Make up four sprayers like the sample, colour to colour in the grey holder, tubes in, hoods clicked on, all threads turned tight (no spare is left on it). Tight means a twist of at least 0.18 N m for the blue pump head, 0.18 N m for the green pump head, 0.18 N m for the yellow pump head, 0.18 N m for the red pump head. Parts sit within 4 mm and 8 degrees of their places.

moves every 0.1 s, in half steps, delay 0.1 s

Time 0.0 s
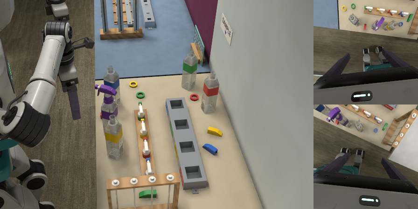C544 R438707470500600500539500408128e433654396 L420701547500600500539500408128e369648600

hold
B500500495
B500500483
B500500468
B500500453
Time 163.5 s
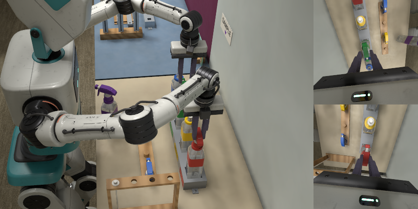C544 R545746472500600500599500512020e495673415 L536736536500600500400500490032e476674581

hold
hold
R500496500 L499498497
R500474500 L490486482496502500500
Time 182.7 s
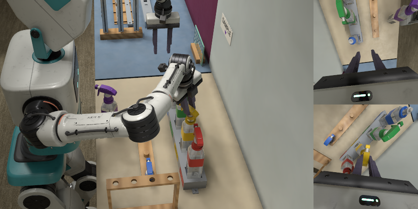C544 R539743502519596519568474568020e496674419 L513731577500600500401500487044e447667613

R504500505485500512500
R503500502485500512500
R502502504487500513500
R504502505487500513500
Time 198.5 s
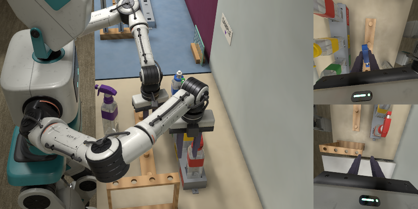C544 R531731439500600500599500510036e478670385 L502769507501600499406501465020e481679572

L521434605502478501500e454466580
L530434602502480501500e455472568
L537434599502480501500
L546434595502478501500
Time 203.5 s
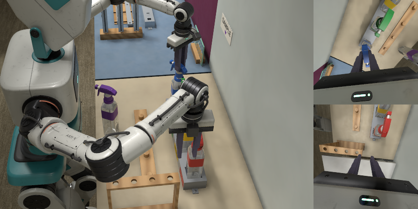C544 R531731439500600500599500510036e478670386 L532745568500600500429500429020e465674600

hold
L499504502500528500500e497498501
L500502500500562500500
L500502500500586500500
L499502502500604500500e498508506
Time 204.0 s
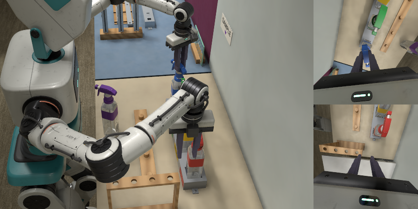C544 R531731439500600500599500510036e478671386 L532745568500600501415500447020e465674600

L497502501500612500500
L498502499500612500500
L500502500502612501500e502508501
L499502502502608501500
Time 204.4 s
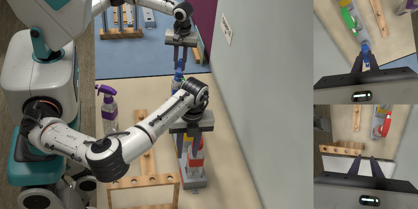C544 R531731439500600500599500510036e478670386 L532745568501600500404501527020e465677602

L499502502500596500500
L501502503500578500524e503504499
L501502503502546501500
hold
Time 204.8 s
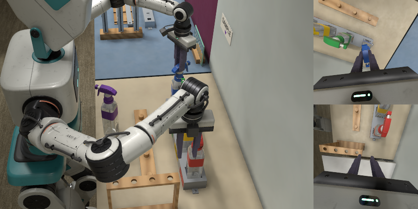C544 R531731439500600500599500510036e478670386 L532745568500600499446501584020e465678602

L500502500
hold
hold
L497500498
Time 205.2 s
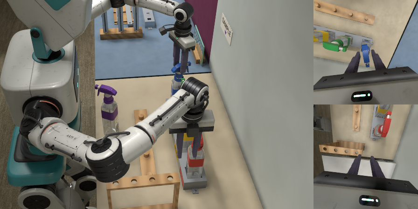C544 R531731439500600500599500510036e478670386 L532745568500600500452500587044e465678602

L479500489
L463500479
L472498485
L489500495
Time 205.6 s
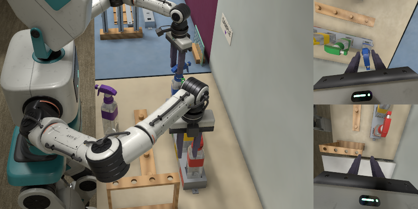C544 R531731439500600500599500510036e478670386 L527745566500600500451500587044e463678604

hold
hold
L476500482
L457500463500500500462
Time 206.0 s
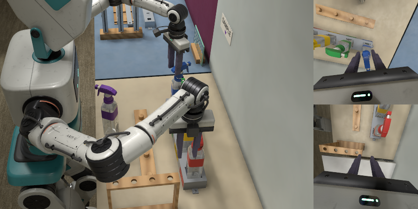C544 R531731439500600500599500510036e478670386 L526745565500600500451500587044e462678605

L483498456
L522498457e529494466
L538502477e530496464
L534502502498498499500e512498484
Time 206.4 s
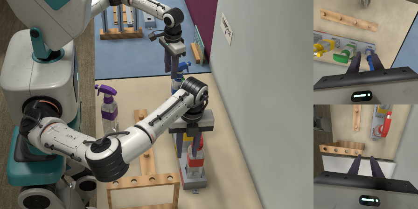C544 R531731439500600500599500510036e478670386 L523745556500600500451500587027e464677602

L503500528498484499500
L476500546500466500500
L473500566500450500500
L489500581501438498500
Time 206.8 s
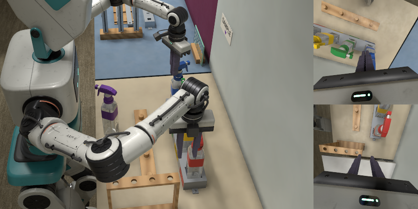C544 R531731439500600500599500510036e478670386 L525745561500600500440500580002e463677604

L525500577500434500500
L555502559500434500500e518500483
L574502521502434501500e544496452
L579500484503434499500e559500433
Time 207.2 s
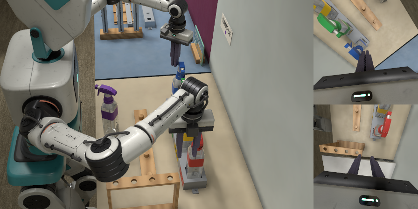C544 R531731439500600500599500510036e478670386 L529746576500600499409500543002e460678607

L560500446501434498500e552498433
L526502424501434498500
L487500423501434498500
L452500434501434498500
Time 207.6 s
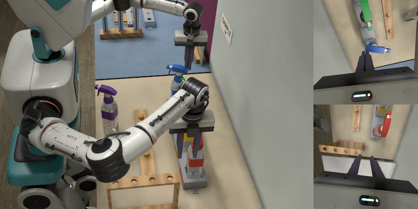C544 R531731439500600500599500510036e478670386 L541746567499600500400499492002e471678594

L429500470498434499500e464474539
L419500508497434501500
L435500547499432502500
L466502573499432502500
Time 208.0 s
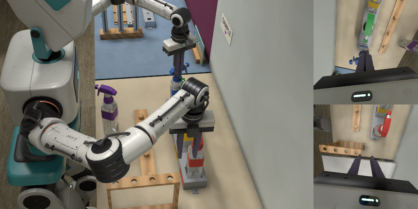C544 R531731438500600500599500510036e478671386 L527746560501600500417501445002e464673601

L508502581499432502500
L542502569499434502500e509502494
L568502538501434503500
L580500501502438501500
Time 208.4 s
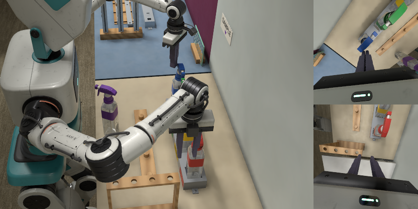C544 R531731439500600500599500510036e478670386 L527747576500600499455499411002e459674607

L564500474501462498500
L537498464
L515480481501500498500
L500462496501502498540
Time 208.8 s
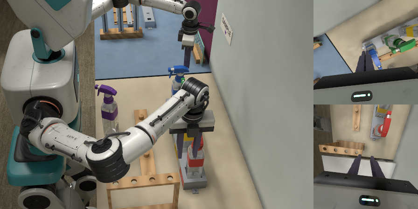C544 R531731439500600500599500510036e478670386 L540746573499600500484499401002e469675595

L484460495
L470470488500500500500e479474515
L464484482e478476517
L465494480
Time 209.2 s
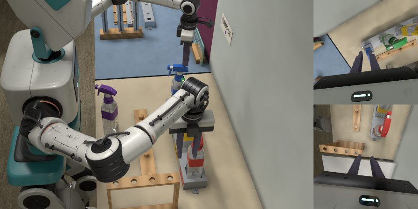C544 R531731439500600500599500510036e478670386 L537739571500600500483500401034e466671596

L478500486
hold
L498500499
hold
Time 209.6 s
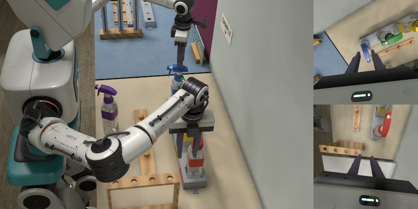C544 R531731439500600500599500510036e478670386 L532738568500600500483500401042e464669599

hold
hold
L500518500500482500500
L499534502500468500500
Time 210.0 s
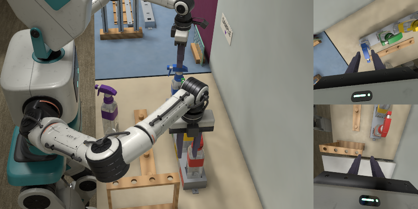C544 R531731439500600500599500510036e478670386 L532738568500600500485500401042e464669599

L499538502500476500500
L500532500500492500468
L500518500
hold
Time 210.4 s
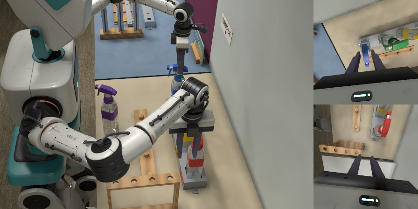C544 R531731439500600500599500510036e478670386 L532746568500600500499500400042e464672600

hold
hold
hold
L500500500500504500500
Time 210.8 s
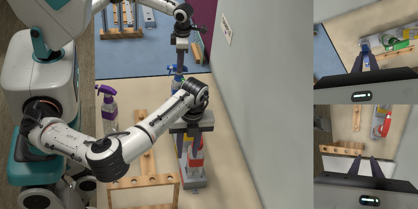C544 R531731439500600500599500510036e478670386 L532746568500600500499500400020e464672600

L500500500500524500500
L500502500500548500500e500502500
L500502500500572500500
L500502500500588500500
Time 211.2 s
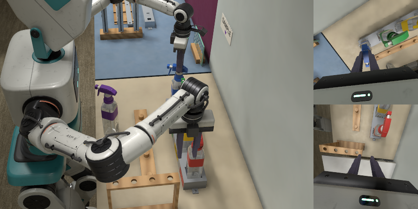C544 R531731439500600500599500510036e478670386 L532746568500600500473500404020e464672600

L500502500500592500500e500508504
L500502500500594500500
L500502500500596500500
L502502501500592500500e501508503
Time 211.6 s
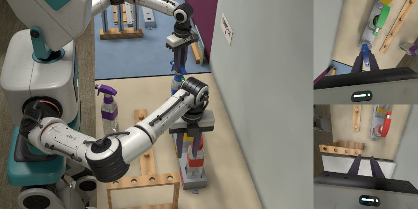C544 R531731439500600500599500510036e478670386 L532746568500600500417500445020e465675601

L502502501500570500500
L500502500501548498500
L500502500501528498500
hold
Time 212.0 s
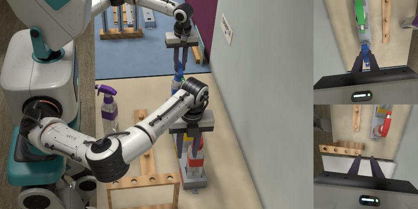C544 R531731439500600500599500510036e478670386 L532746568500600500401500488020e465676602

hold
L502502501500504500516
hold
hold
hold
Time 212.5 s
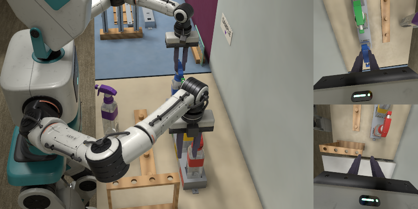C544 R531731439500600500599500510036e478670386 L532746568500600500401500488021e465676601

hold
hold
L498494499
L500476500
L498458499
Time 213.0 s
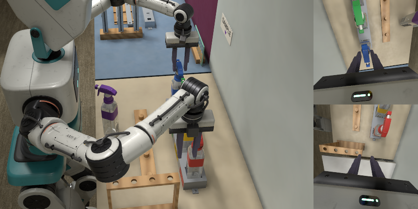C544 R531731439500600500599500510036e478670386 L532746568500600500401500490036e465676602

L488458500
L473464505e481478512
L450460508e463478529
L429454512e446476541
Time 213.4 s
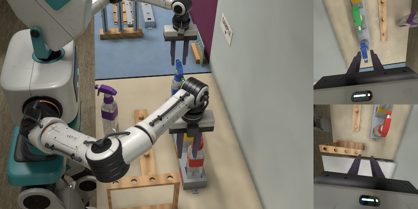C544 R531731439500600500599500510036e478670386 L529738568500600500401500490036e462672603

L418450514
L418450514
L434460511
L455474507
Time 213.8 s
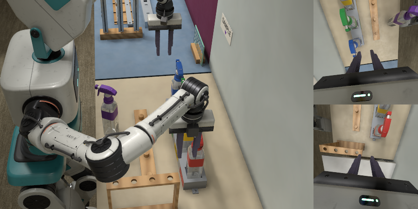C544 R531731439500600500599500510036e478670386 L512727571501600500401501490036e449668612

L476488504
hold
hold
hold
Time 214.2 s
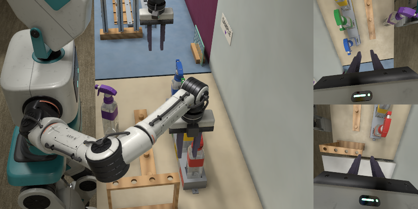C544 R531731439500600500599500510036e478670386 L506723572500600500401500490036e445668615

L500500500
hold
hold
hold
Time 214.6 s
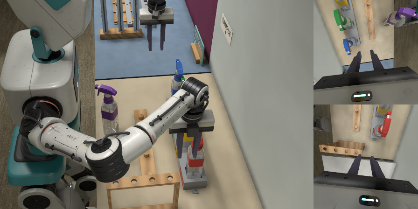C544 R531731439500600500599500510036e478670386 L506723572500600500401500490036e445668615

hold
hold
hold
hold
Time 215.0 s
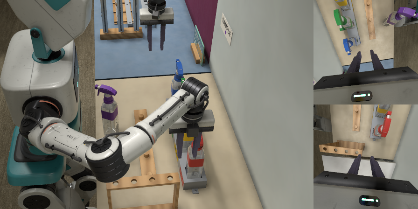C544 R531731439500600500599500510036e478670386 L506723572500600500401500490036e445668615

done
